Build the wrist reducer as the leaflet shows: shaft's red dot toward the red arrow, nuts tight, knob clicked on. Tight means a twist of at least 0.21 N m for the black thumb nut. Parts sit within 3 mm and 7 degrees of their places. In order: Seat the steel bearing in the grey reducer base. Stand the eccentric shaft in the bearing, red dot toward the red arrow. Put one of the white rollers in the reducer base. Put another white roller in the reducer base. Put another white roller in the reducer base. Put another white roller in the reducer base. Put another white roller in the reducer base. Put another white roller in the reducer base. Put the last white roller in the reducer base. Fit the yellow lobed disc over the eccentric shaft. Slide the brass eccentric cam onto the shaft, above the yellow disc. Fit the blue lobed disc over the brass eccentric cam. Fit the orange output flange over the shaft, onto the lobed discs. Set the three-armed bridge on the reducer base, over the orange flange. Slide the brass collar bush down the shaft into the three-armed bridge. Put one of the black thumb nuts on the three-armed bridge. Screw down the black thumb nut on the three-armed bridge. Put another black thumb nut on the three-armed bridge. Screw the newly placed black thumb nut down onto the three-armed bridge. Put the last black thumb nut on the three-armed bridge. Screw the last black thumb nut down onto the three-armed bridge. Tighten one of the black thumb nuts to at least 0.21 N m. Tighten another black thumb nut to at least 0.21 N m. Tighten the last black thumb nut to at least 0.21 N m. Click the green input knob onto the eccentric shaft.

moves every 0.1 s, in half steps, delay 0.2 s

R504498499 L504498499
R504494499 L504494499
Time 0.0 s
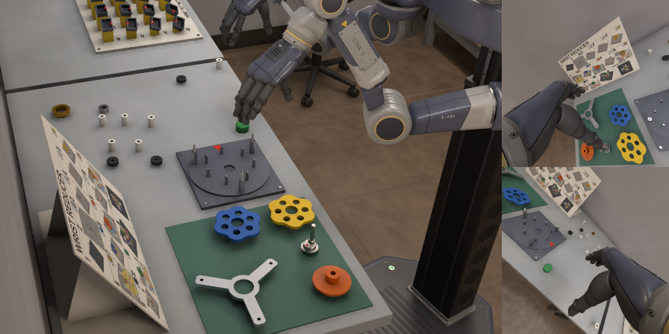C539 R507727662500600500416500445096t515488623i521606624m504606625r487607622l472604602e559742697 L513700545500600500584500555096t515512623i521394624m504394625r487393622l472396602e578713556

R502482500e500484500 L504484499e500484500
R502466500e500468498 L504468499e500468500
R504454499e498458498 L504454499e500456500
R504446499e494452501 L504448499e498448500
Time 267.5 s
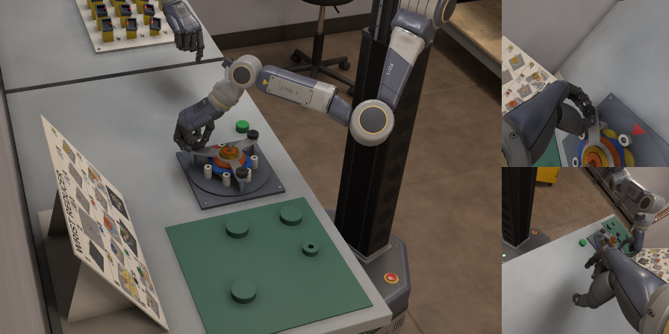C539 R467750680500600501565500424040t515509624i515584625m506543574r490540566l479539560e496703756 L475764596500600499599500510019t521470624i524434626m505439625r490457556l478458551e574727571

L502498508500520500500t489469486m501510495
L502498508500514500500
hold
Lt487469486
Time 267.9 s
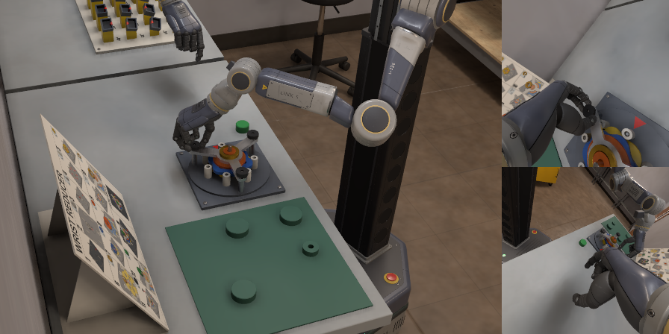C539 R467750680500600501565500424040t515509624i515584625m506543574r490540566l479539560e496703756 L475764596500600499600500496019t521470624i524434626m504440624r490457556l478458551e574726569

hold
Rt500502500i500498500 Lt492471488i497518494m501509496
R512504491t500505500i500495500 L504496507t495487496i499509497m501504498
R526510476i500495500 Lt500501500i501500500m500499500
R545520453t500504500i500495500 Lt499502500i500499500m500498500
R562530436498498500500t500504500e489526478 Lt499503500i500498500m500497500
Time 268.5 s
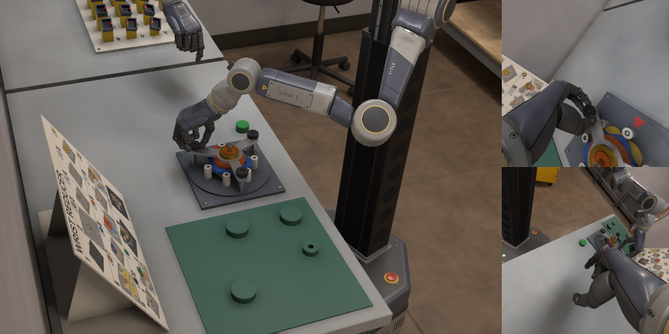C539 R467750679500600501565500424037t515511624i515582625m506543574r490540566l479539560e496703755 L475764596500600499600500496019t522471624i524433626m504439624r490457556l478458551e574726569

R572534425498496500500t500499500i500499500e482526471 Lt499503500i500496500m500496500
R575534420500496502500t500503500i500495500m500500499r500500499l500500499 Lt497508500i500492500m501490500r500502502l500501501
R576536418500496502500t500499500i500500501m500501500r500499500l500501500 L502498502t495507501i499495500m501489500r500502506l501502505
R578536416498496500500t500505500i500496500r500500499 L502496498m502492500r500500505l500501504
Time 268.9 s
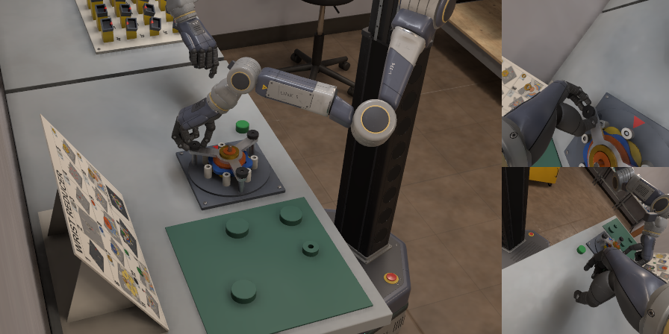C539 R479756666500600500566500425030t515515624i515577625m506543574r490540566l479539560e494709751 L475764597500600499600500494027t522474624i524431626m504434625r490457556l478458551e574726569

R575534420498496500500t500501500i500501500m500500501r500500501l500500501e473532442 L505480495t497502500m501498500r500501503l500501503e498488490
R568534426r500501500e475528442 L511460494t498500499m501501500r500500502l500500502e499482484
R550534448498498500500i500502500 L539458481500504500500t498500500e526492480
R527534476 L574468462502510500500r500500502l500500502e564508476
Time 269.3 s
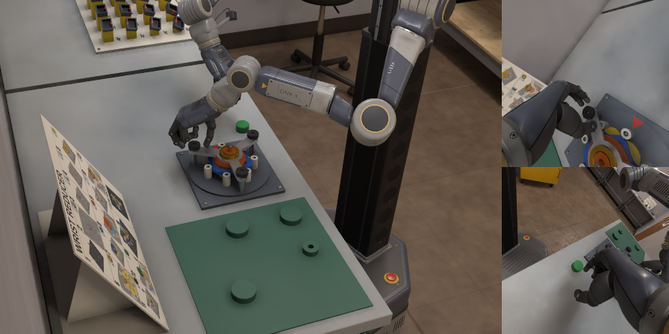C539 R495765648500600501569501427027t515517624i515574626m506544574r490540566l479539560e488716740 L475762597500600499600500494041t517481625i524425626m506424625r490459561l478460555e574725568

R512524491 L597478448502514500500r500500502e591516478
R505510497r500499500 L608484442500516500500l500500502e603516484
L610488442500518500500r499500502e605512492
L610490442500518498500
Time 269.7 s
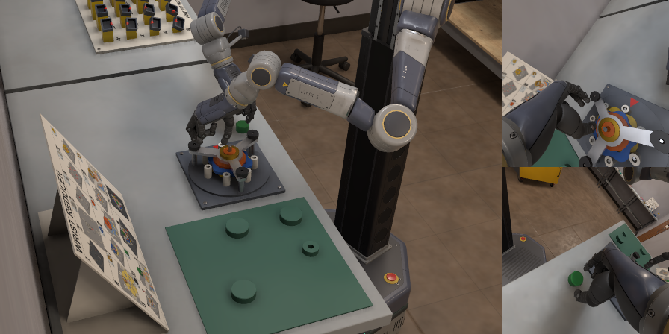C539 R502772640500600500569500428028t515517624i515576626m506544575r490541566l479539560e487721733 L489755589500600500599500488041t515481625i524425626m506426625r491459564l478460557e587725563

L610490442502520498500
L608490440502522498500r500500501l501501501
L608490440500522498500
L610488442500520498500e579490514
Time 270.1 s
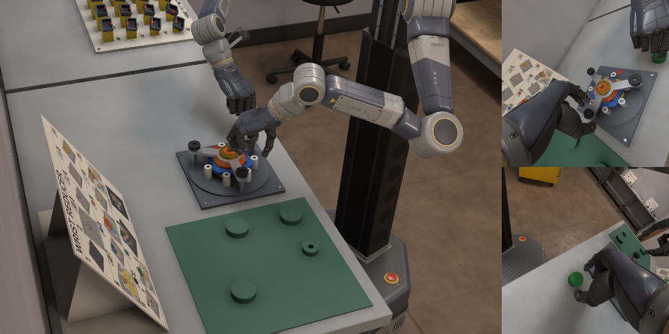C539 R502772640500600500569500428028t515517624i515576626m506544575r490540566l479539560e487721733 L513752575499600500597501474040t515481625i524425626m506426625r490459565l478460559e610728563

L610488442502520498500e573484515
L610488442502520498500e565482515
L608488440500520498500e556482514
L608488440500518498500e550480512
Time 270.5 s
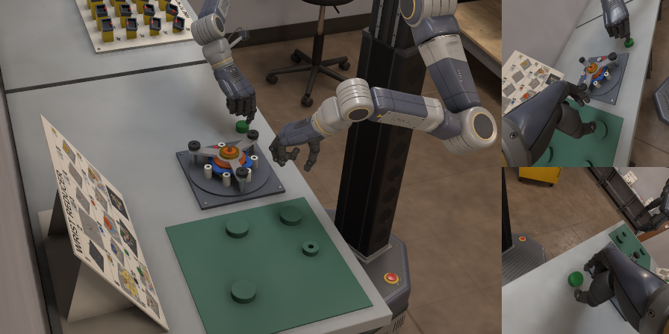C539 R502772640500600500569500428028t515517624i515576626m506544575r490540566l479539560e487721733 L536750562500600500591500459040t515481625i524425626m506426625r490460566l479461560e628727567

L604490443502516500500e545478511
L599490446502514500500e539478508
L577500459500510498500e526484505
L548514475e515494505
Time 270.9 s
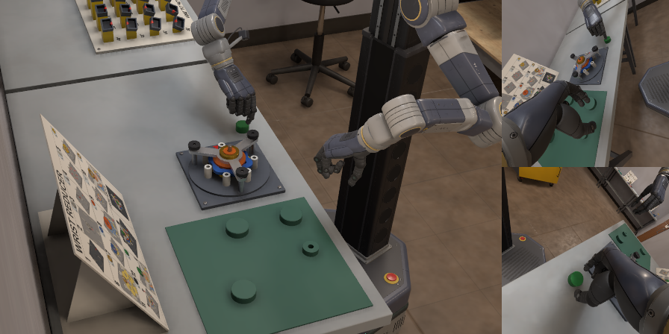C539 R502772640500600500569500428028t515517624i515576626m506544575r490540566l479539560e487721733 L559748549499600500585501447040t515481625i524425626m506426625r490460566l479461560e640723571

L522514489500502498500
hold
L500500502
hold
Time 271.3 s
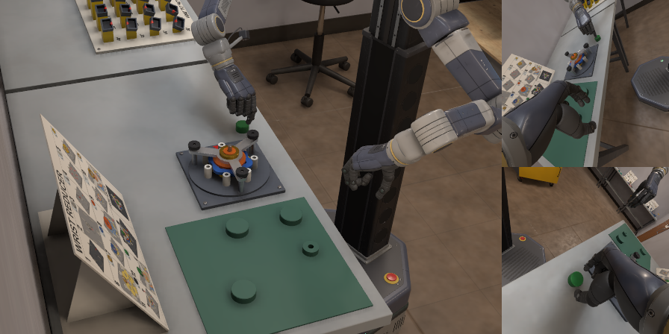C539 R502772640500600500569500428028t515517624i515576626m506544575r490540566l479539560e487721733 L571749542500600500582500443040t515481625i524425626m506426625r490460566l479461560e644722573

hold
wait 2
L499498504
hold
hold
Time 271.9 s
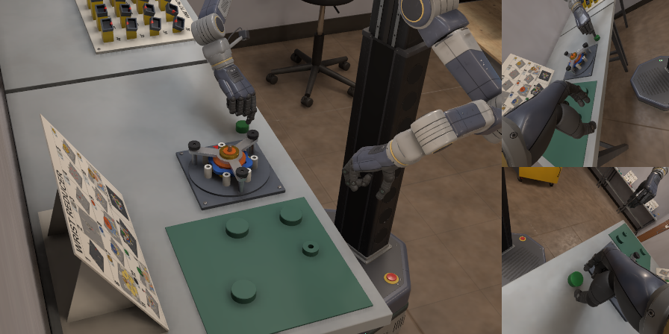C539 R502772640500600500569500428028t515517624i515576626m506544575r490540566l479539560e487721733 L571750542500600500582500443040t515481625i524425626m506426625r490460566l479461560e644721573

R506514501 L500500502
R512528497
R510534498
R504530499
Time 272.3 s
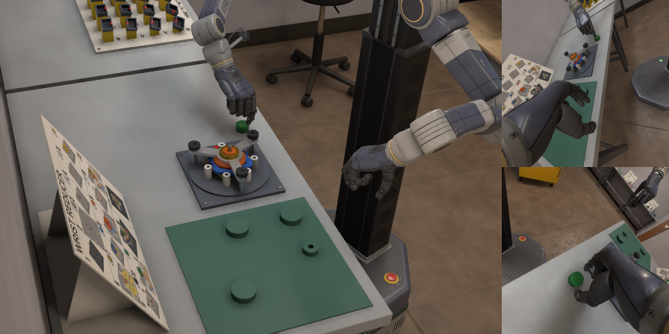C539 R503773640500600500569500428028t515517624i515576626m506544575r490540566l479539560e487721733 L571749542500600500582500443040t515481625i524425626m506426625r490460566l479461560e644722573

R500518502
R500506502
hold
hold
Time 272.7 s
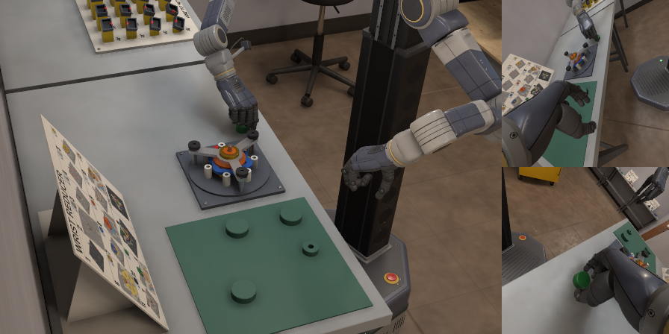C539 R504780639500600500569500428028t515517624i515576626m506544575r490540566l479539560e489724732 L571750542500600500582500443040t515481625i524425626m506426625r490460566l479461560e644722573

Rt500504500i500495500
Rt500505500
Rt500505500i500494500
Rt500504500i500494500
Rt500504500i500494500
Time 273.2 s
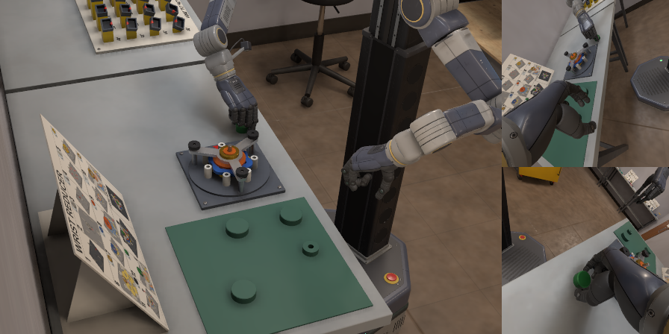C539 R504780639500600500569500428023t515519624i515573626m506543575r490540566l479539560e489724732 L571750542500600500582500443040t515481625i524425626m506426625r490460566l479461560e644722573

Rt500499500i500498500
Rt501505499i501494498m500500499r500500499l500500499
Rt501511498i501489497m500500497r500500497l501500497
Rt501516496i501487496
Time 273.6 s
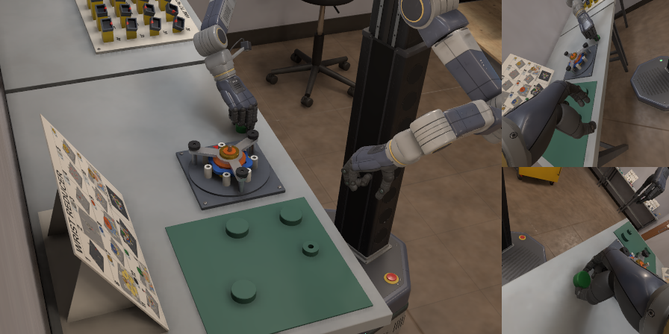C539 R504780639500600500569500428019t515521625i515569626m506543575r490540566l479539560e489724732 L571750542500600500582500443040t515481625i524425626m506426625r490460566l479461560e644722573

Rm500500497r500500497l501501497
R500496502t501515497i502486497m500500497r500500497l501500497
R500476500m500500497r500500497l500500498
R499454496m500500497r500500497l500500498
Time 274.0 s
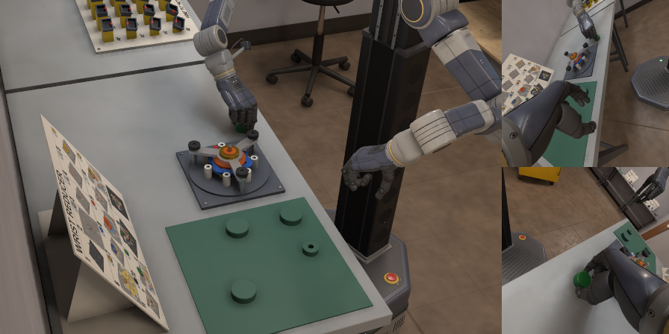C539 R504780639500600500569500428017t515523624i515568625m507544571r490540563l479539557e489724732 L571750542500600500582500443040t515481625i524425626m506426625r490460566l479461560e644722573

R498434482
R494424464m500500497r500501497l500501498e459478462
R492434442502502498500e450476439
R488450425m500500497l500501498e451480423
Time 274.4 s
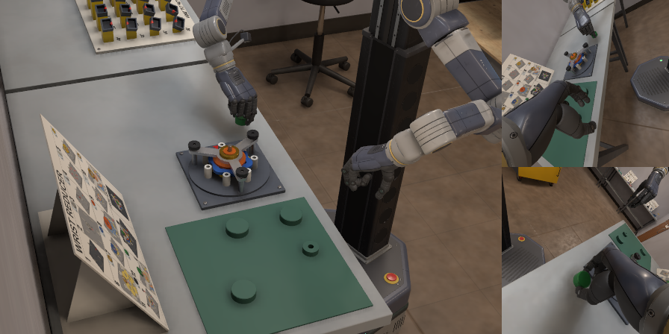C539 R503771637500600500569500428017t515523624i515568626m507544568r490540559l479540554e486722730 L571750542500600500582500443040t515481625i524425626m506426625r490460566l479461560e644722573

R486464415500504500500e459484413
R485474411m500501498r500501499l500501499e467482411
R485476409498504500500e473478412
R485476411498504500500
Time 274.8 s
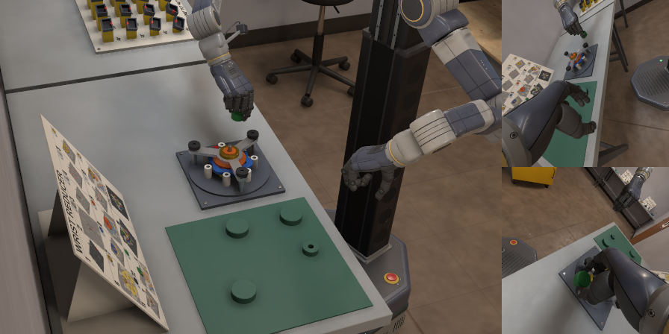C539 R500759621501600501568500427017t515523624i515568626m507544564r490540557l478541552e475717714 L571750542500600500582500443040t515481625i524425626m506426625r490460566l479461560e644721573

R484480416r499502499
R486484425498502500500
R491502451
R495518478
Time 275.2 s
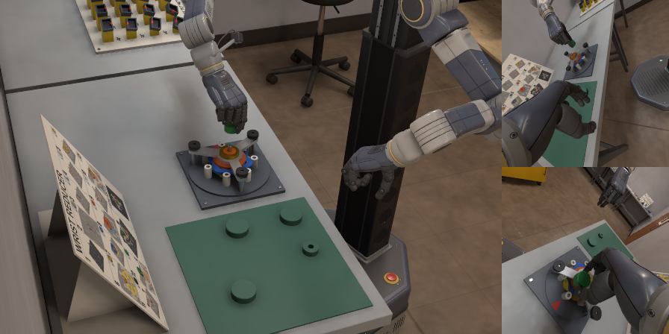C539 R497754601501600501566500425017t515523624i515568626m507545563r490542556l478542551e470712694 L571750542500600500582500443040t515481625i524425626m506426625r490460566l479461560e644721573

R497516497
hold
hold
hold
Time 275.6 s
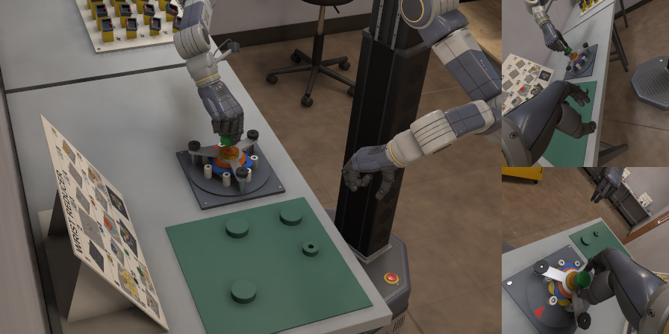C539 R495756594501600501566500425017t515523624i515568626m507545563r490543556l478542551e471712688 L571750542500600500582500443040t515481625i524425626m506426625r490460566l479461560e644721573

R506500499
R511500496
hold
R502498502
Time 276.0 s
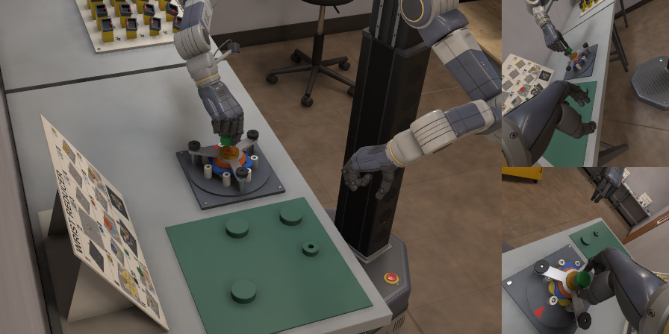C539 R495756593500600500566500425017t515523624i515568626m507545563r490543556l478542551e471712687 L571750542500600500582500443040t515481625i524425626m506426625r490460566l479461560e644721573

hold
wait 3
R499498504
hold
hold
